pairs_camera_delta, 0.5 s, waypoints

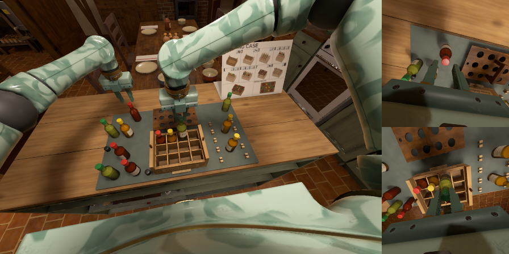R -38 -34 466, 0 57 82, 99 -14 10, 20. L -297 -130 590, 0 58 82, 99 -13 10, 34. Base. Camera 573, 0 -57 -82

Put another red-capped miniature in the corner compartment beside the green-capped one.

R: position x=+0 y=+16 z=+20 grip=-20 | L: position x=+1 y=+19 z=+29 | base forward=+0 left=+0 turn_left=+0.0
